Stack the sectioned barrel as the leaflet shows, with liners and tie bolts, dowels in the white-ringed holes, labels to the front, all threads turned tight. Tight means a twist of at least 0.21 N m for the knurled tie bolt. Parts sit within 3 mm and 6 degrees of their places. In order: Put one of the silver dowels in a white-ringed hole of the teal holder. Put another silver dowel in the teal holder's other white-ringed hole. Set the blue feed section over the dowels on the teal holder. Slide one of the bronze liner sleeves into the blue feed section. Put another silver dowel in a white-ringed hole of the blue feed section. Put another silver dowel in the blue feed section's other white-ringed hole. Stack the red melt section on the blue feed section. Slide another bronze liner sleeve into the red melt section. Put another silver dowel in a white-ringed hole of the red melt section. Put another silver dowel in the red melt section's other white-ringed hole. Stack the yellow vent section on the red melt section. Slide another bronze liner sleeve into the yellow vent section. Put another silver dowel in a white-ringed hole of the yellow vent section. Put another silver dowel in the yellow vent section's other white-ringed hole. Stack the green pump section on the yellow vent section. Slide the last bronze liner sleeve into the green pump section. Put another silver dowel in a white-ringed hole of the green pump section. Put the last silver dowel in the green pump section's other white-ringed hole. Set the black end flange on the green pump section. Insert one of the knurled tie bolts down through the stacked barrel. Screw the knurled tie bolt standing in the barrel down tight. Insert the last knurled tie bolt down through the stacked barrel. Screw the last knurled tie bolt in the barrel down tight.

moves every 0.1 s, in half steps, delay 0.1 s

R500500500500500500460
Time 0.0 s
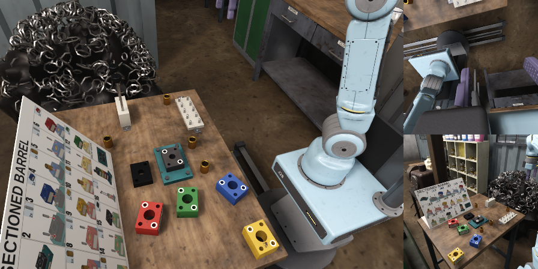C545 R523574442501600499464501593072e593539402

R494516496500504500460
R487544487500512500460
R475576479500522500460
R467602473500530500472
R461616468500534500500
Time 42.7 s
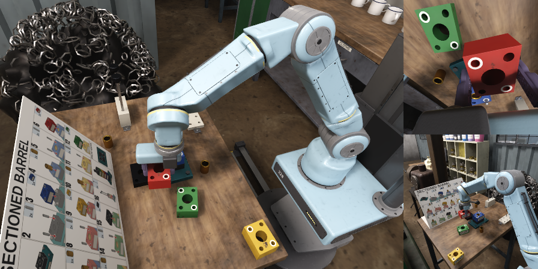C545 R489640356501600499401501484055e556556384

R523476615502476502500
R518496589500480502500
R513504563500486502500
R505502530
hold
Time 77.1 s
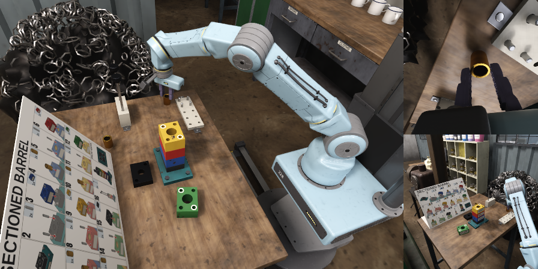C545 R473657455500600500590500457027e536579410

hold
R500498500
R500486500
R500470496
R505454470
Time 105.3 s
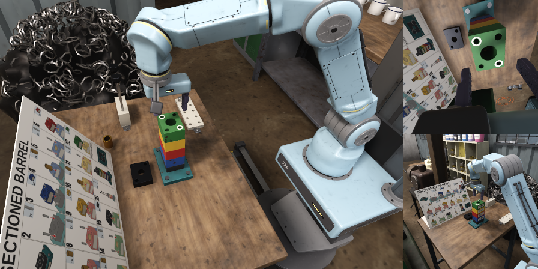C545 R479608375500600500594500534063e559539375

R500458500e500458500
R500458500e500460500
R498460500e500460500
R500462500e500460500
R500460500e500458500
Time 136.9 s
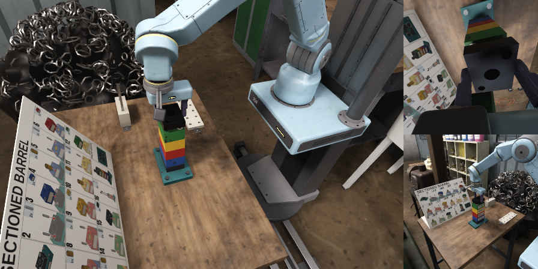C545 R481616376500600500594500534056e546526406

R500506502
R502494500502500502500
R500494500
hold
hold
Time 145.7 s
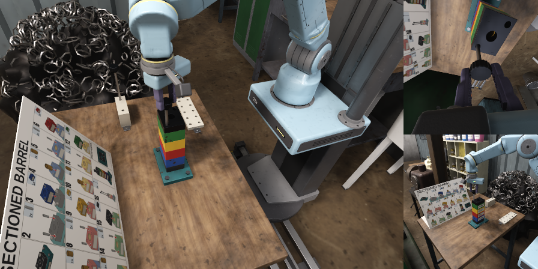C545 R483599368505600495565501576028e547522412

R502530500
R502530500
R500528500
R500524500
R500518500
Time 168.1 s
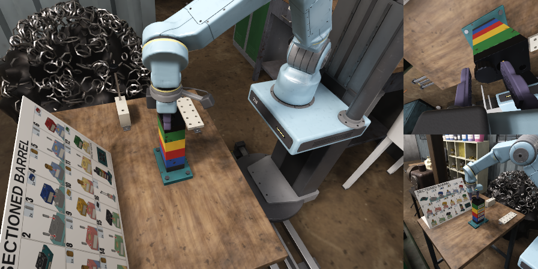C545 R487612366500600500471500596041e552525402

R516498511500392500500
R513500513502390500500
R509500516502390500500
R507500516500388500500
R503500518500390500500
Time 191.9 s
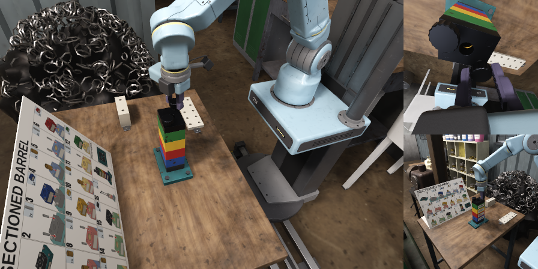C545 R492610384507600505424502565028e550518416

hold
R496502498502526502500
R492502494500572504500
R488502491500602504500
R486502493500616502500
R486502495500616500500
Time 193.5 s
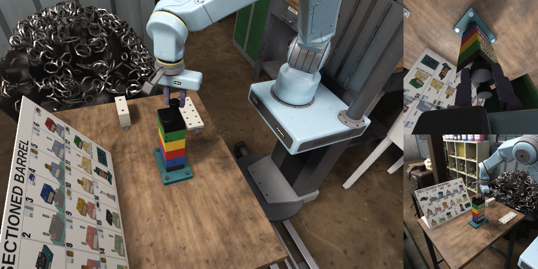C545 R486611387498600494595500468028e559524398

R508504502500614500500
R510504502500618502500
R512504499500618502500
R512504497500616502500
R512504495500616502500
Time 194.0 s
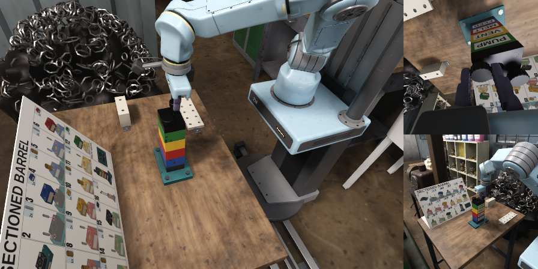C545 R488611390494600499516500401028e568533383

R510504492500602500500
R506504490500576500500
R504504490500560500500e508552462
R504504492500554500500e502580450
R504504492500544500500e498594448
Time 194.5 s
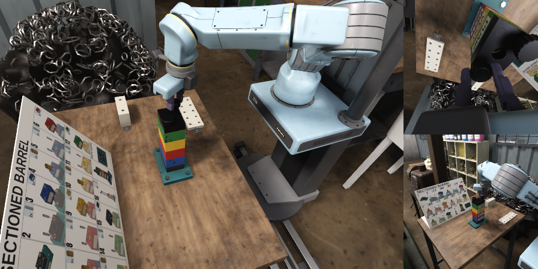C545 R491611389495600504441500420028e572547370

R502504492502524500500e497562468
hold
R498504494500500500500
hold
R500500498500500500500
hold
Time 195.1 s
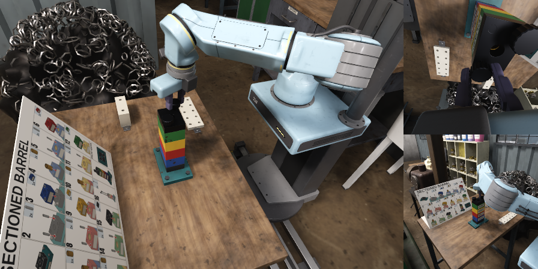C545 R491610389495600506428500431028e572560364

hold
hold
R500500500500500500500
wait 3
R500500500500500500513
hold
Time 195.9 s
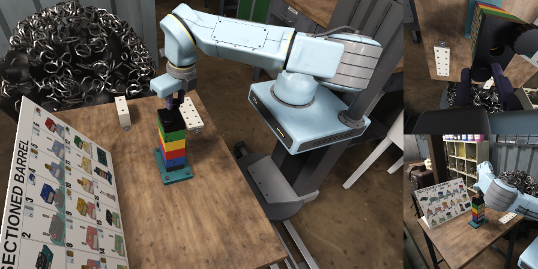C545 R491610389495600506427500431029e572560363

hold
hold
R500500500500494500500
R498502504496462496500
R496504510492426490500
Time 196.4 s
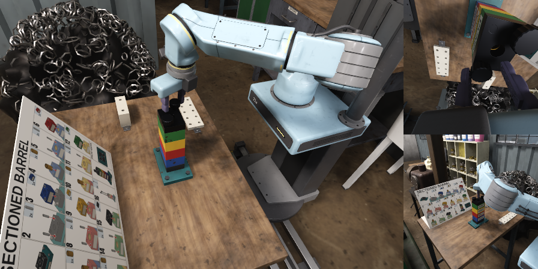C545 R491611389496600504436501423041e571557365

R489502512492406490500
R486500505498398494500
R484500501500394500500
R482500499500390500500
R482498495500390500500
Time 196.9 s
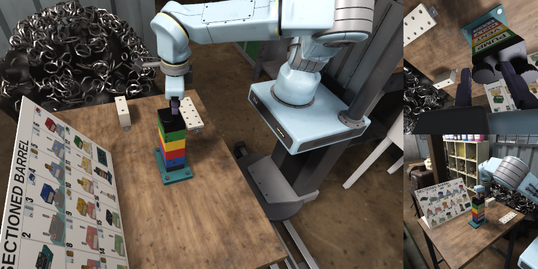C545 R488611391500600500528500404041e565540378

R482498491500390500500
R487498487500390500500
R489500485500390500500
R493500484500392500500
R495498482500390500500
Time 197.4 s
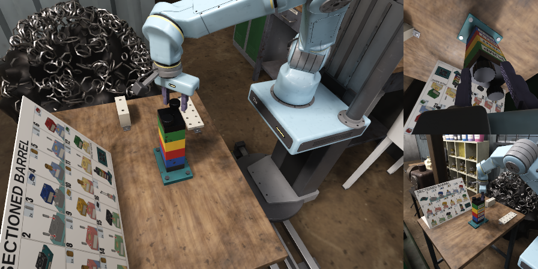C545 R484611388500600500594500467041e561531388

R499498482500392500500
R505500482500394500500
R509500484500390500500
R511500486500390500500e493482530
R513500489500390500500
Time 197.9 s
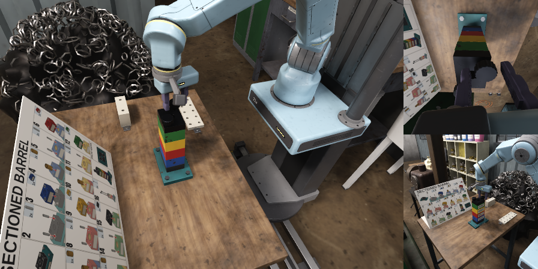C545 R485611383500600500570500572041e556524401

R516500491502390500500
R516500495502390500500
R518498497500392500500
R518500501500390500500
R518500507500390502500
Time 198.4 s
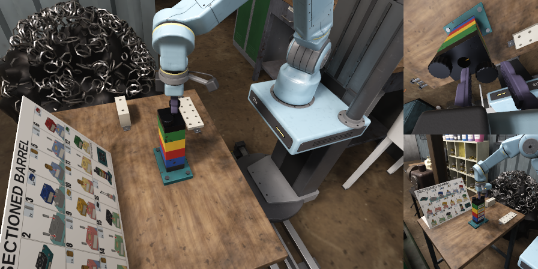C545 R490611381500600500472500596041e554519410

R516500509500392500500
R513500513502392500500
R507500516500392500500
R501500518500392500500
R495500516500414500483e491496522
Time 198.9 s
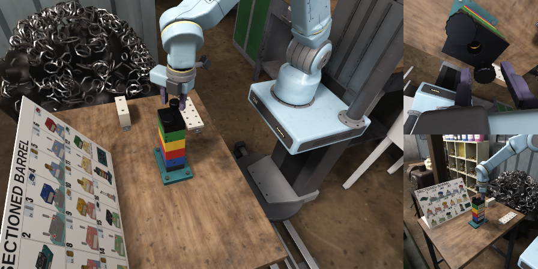C545 R493611384500600500406501535041e552516418

R496498508500458500500
hold
hold
R498500502500502502492
hold
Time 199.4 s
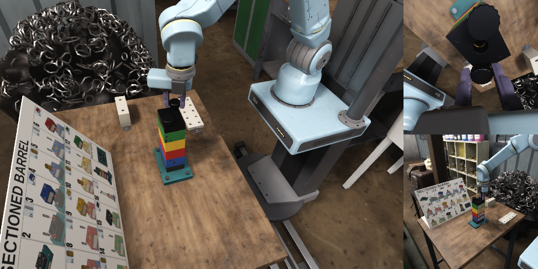C545 R493611385500600500400500506029e551515421

R496500498500526500500
R494500494500570500500
R492500492500602500500
R490500492500612500500
R490500492500614500500
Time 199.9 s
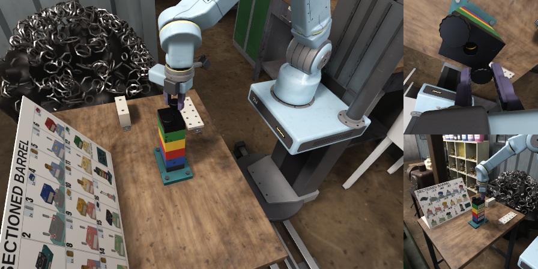C545 R492611384500600500418500557029e552516418

R488500493500614500500
R488500495498612500500
R490500498498610500500e512514462
R490500500498608500500e514516461
R490500502498612498500
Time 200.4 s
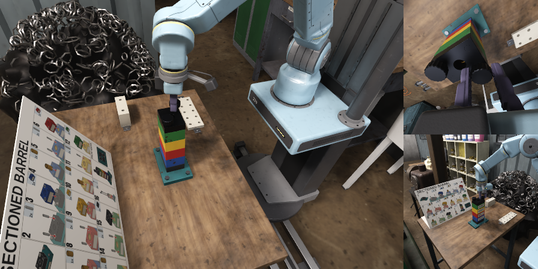C545 R488611383499600500520500598029e556520406

R492500504498610498500
R494500506498608500500
R496500506498608500500
R498500506498612500500
R500500508498612500500e516524457
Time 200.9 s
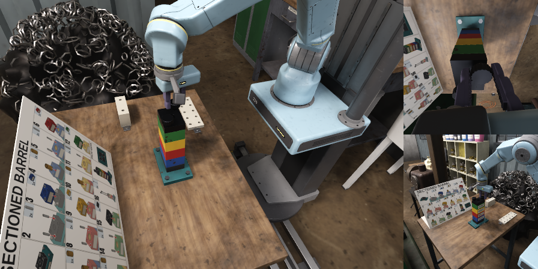C545 R485611385500600500595500532029e558525397

R502500508498610500500
R504500508498608500504
R506502506498610500500
R508502506500612500500
R510502504500610500500
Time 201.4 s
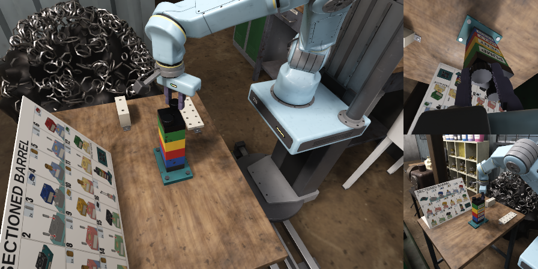C545 R486611389500600500576500435028e563533385

R512502501500612500500
R512502499500610500500
R512502497500610502500e520558447
R512502495500610502500e518564447
R512502491500610500500
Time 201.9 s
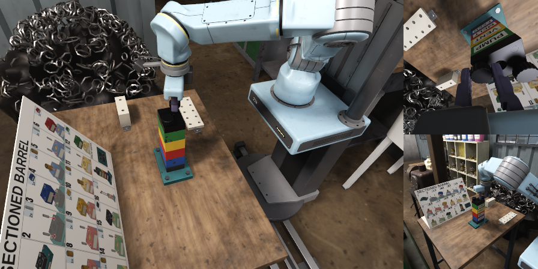C545 R490611390500600500481500402028e568546372

R511502488500610500500
R509502488500584500500
R502502492500542502500
R500502494
R500502496500500500500
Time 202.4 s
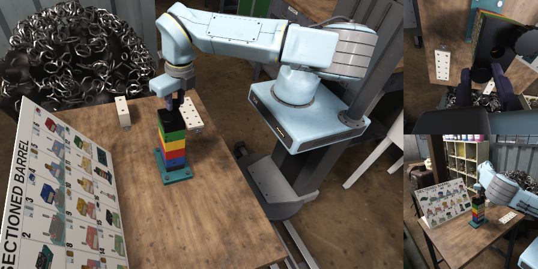C545 R491611389500600500429500430028e569556366

hold
hold
R500500500500500500500
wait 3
R500500498500498500512
hold
R500500498500500500500
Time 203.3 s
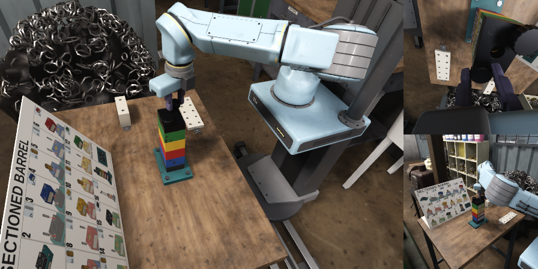C545 R491611389500600500428500430034e569556366

hold
R498500502500482500500
R496502508500438500500
R491502514500404500500
R485500511500390500500
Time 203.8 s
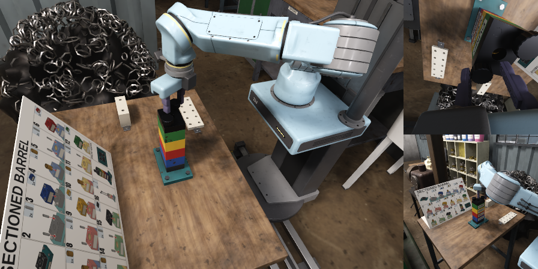C545 R491611389500600500444500417040e569553368

R482498505500388500500
R482498497500390500500
R482498495500390500500
R482500491500392500500
R484500489500390500500
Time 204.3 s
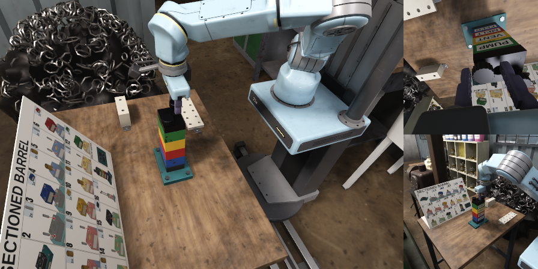C545 R486611390500600500552500415040e563535383

R489498485500390500500
R493498484500390500500
R495500482500390500500
R499500482500390500500
R503498482500390500500
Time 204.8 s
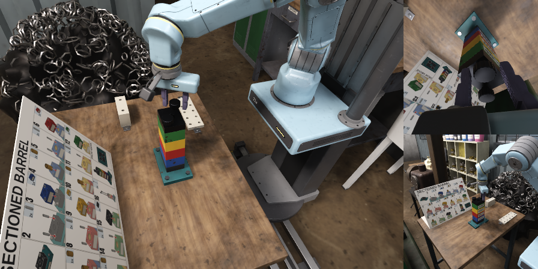C545 R484612386500600500600500493040e559528393

R507498484500392500500
R509500484500392500500
R513500489502392500500
R516500491502390500500e497484528
R518500495500392500500e497484528
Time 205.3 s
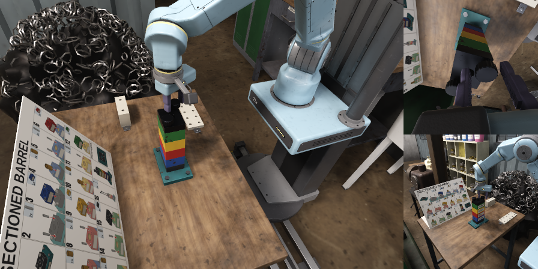C545 R486611382500600500556500583040e555523403

R518500497500390500500
R518500501500392500500
R518500505500392500500
R516500509500390500500
R513500513500390500500
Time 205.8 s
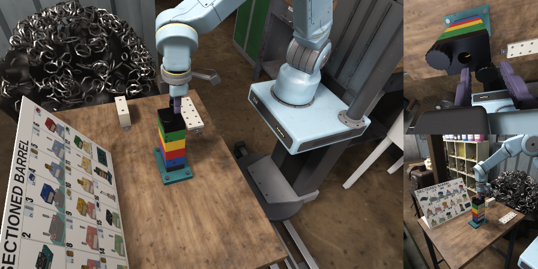C545 R491611382500600500448500585040e553517414

R509500514500392502500
R501498516500392502500
R495498516502410500483
R496500510502450500500
R498500504500486500500
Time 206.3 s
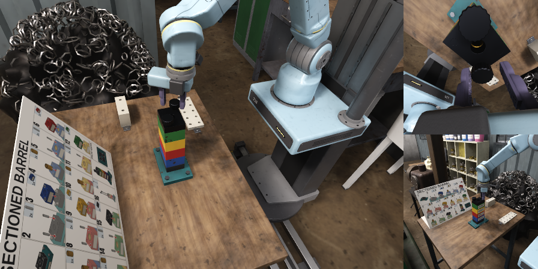C545 R493611385500600500401500513038e551516421

hold
hold
hold
R498500502500502500490
hold
hold
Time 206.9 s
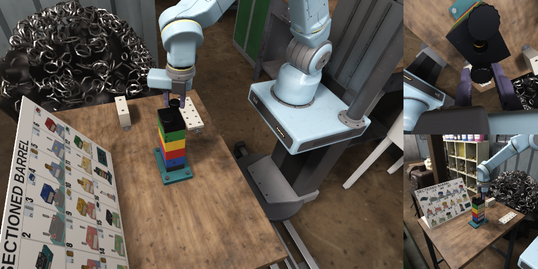C545 R493611385500600500400500506029e550516422

hold
R498500500500518500500
R496500494500562500500
R494500492500598500500e513506467
R492500492500610500500e514508463
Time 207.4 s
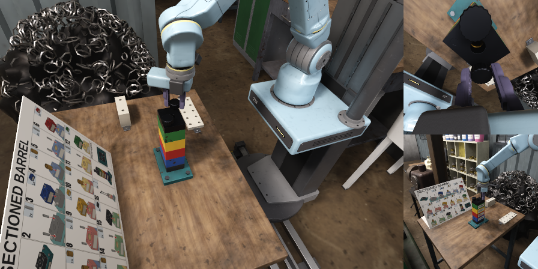C545 R492611384500600500406500535028e552516418

R490500492500612500500e512510464
R490500494500612500500e512512464
R490500496500610500500e512512466
R488500497498612500500e510514464
R490502500498612500500
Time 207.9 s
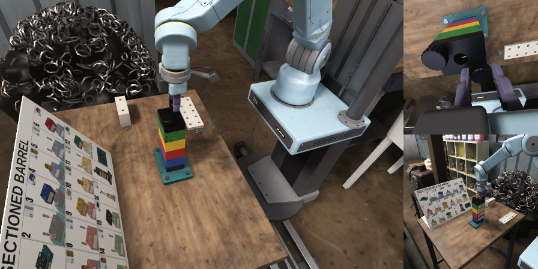C545 R489611383500600500484500599028e555519409

R490502502498610500500
R492502504498610500500
R494502506498612500500
R494502506498612500500
R496502508498610498500
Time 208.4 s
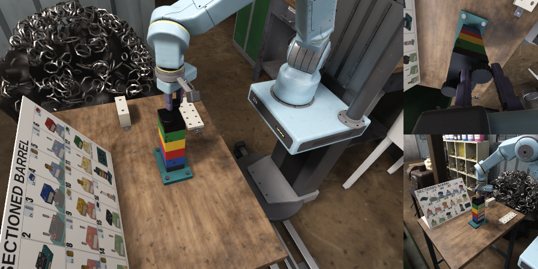C545 R486611384499600500578500563028e557524400

R498502508498610500500e516524459
R500502508498612500500e518526455
R504502508498612500500e518528455
R506502506500612500500
R508502504500610500500
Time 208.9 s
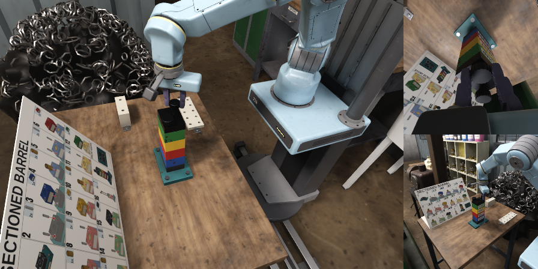C545 R486611388500600500597500474028e561529391

R510502502500610500500
R510502502498612502500
R512502499500608502500
R512502497500612500500
R512504495500610500500
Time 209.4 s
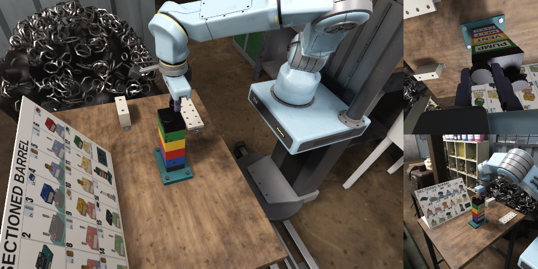C545 R488611390500600500516500401028e567542376

R512504493500610500500
R510504490500610502500
R509504488502592502500
R504504492502550500500
R500504494500516500500
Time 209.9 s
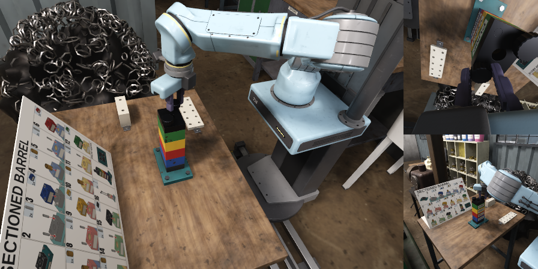C545 R491611389500600500430500428028e569555366

hold
hold
R500500500500500500500
hold
hold
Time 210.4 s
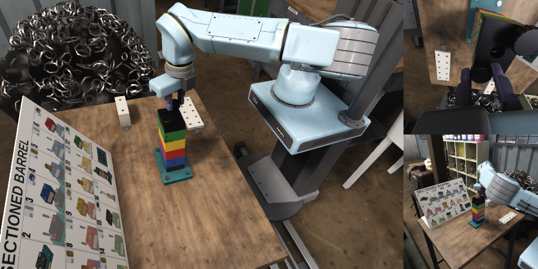C545 R491611389500600500428500431028e570555366

hold
R500500498500498500513
hold
hold
hold
R498500500500488500500
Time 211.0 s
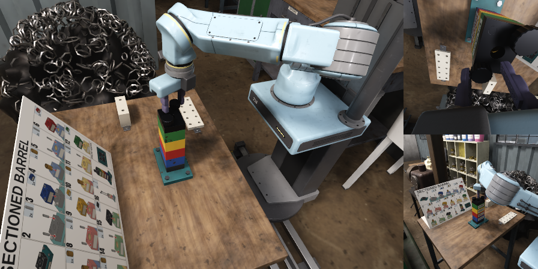C545 R491611389500600500428500430041e570555366

R496502508500448500500
R491502514500408500500
R487502511500394500500
R484500505500390500500
R482498499500388500500
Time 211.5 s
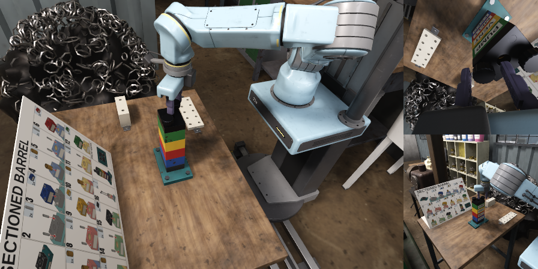C545 R490612391500600500488500401041e567543375

R482498497500390500500
R482498491500390500500
R484500489500388500500
R487500487500390500500
R491498484500392500500
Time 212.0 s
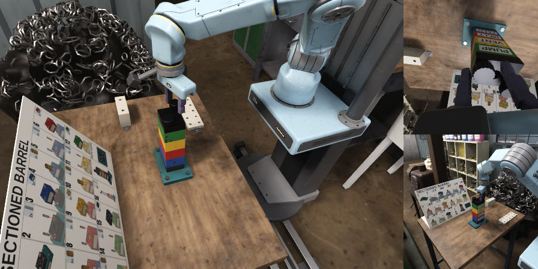C545 R485612389500600500574500433041e562533386

R495498482500390500500
R499500482500390500500
R503500482500392500500
R505500482500392500500
R509498484500390500500
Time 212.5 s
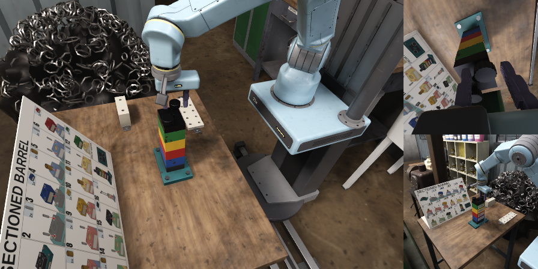C545 R485612384500600500592500540041e556525399

R513500489502392500500
R514500491502392500500
R516500493500392500500e497484528
R518498497500390500500
R520500501500390500500
